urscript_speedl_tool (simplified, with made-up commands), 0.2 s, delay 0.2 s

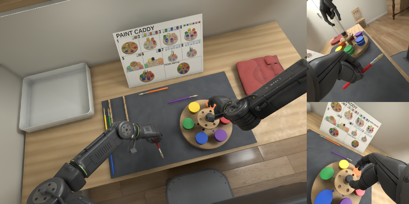R 167 694 253, -16 98 -9, -2 9 100, 38, tips 12 14 104, 20 65 105, 6 64 105, -8 34 56, -18 33 50. L -65 816 166, 12 97 -20, -92 4 -39, 5, tips 13 -29 104, 20 -47 105, 5 -46 105, -9 -34 50, -18 -33 45. Base. Camera 894, -8 91 40, 100 9 0

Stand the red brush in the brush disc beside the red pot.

right: speedl(in_tool([0.020, -0.006, -0.054, -0.29, 0.17, -1.23]), a=5)
right: rq_move(137)
right: set_thumb([0.000, 0.000, 0.000])
right: set_index([0.000, 0.000, 0.000])
right: set_middle([0.000, 0.000, 0.000])
right: set_ring([0.000, 0.000, 0.000])
right: set_little([0.000, 0.000, 0.000])
left: speedl(in_tool([0.065, -0.164, -0.064, 0.27, 0.93, -0.73]), a=5)
left: rq_move(255)
left: set_thumb([0.000, 0.000, 0.000])
left: set_index([0.000, 0.000, 0.000])
left: set_middle([0.000, 0.000, 0.000])
left: set_ring([0.000, 0.000, 0.000])
left: set_little([0.000, 0.000, 0.000])
set_base([0.000, 0.000, 0.00])
